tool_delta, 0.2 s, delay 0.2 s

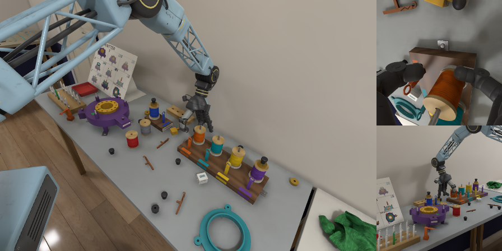R 56 579 674, -19 90 -38, 71 40 58, 43, tips 0 -34 158, 30 123 158, 0 32 160, -30 125 157. Base. Camera 645, 5 63 78, 100 -8 0

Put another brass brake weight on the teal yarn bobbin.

R507493504501500500501t500500500i500504496m500501500r500500500 B500500500
